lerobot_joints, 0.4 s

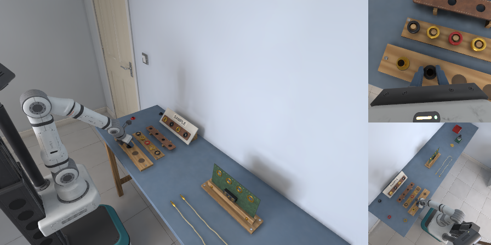R joints 1 -5 140 28 23 133, 440 38 31, 40 18 -90, 38 -92 -2, 31. Torso joints 317. Base. Camera 80 -942 883, 53 64 -56, 78 -63 2
{"j1.pos": 0.7, "j2.pos": -4.6, "j3.pos": 140.2, "j4.pos": 28.4, "j5.pos": 23.2, "j6.pos": 133.1, "grip.pos": 28, "t1.pos": 317.0, "forward.pos": 0.0, "left.pos": 0.0, "turn_left.pos": 0.0}

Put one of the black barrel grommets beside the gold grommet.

{"j1.pos": 0.6, "j2.pos": -5.4, "j3.pos": 139.5, "j4.pos": 26.9, "j5.pos": 24.7, "j6.pos": 134.6, "grip.pos": 32, "t1.pos": 317.6, "forward.pos": -0.3, "left.pos": 0.0, "turn_left.pos": 0.0}
